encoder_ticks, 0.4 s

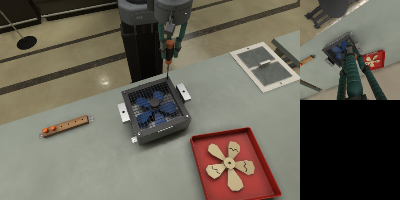R joints -69 89 8 123 -15 57 120, 373 56 253, 0 0 -100, -42 91 0, 33. Torso joints 870. Base. Camera 807 -63 687, -50 4 -86, 15 99 -4
1259,3060,2142,3452,1878,2692,3418,33,870,0,0,2048

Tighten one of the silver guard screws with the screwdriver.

1288,3026,2124,3475,1879,2684,2848,24,870,0,0,2048
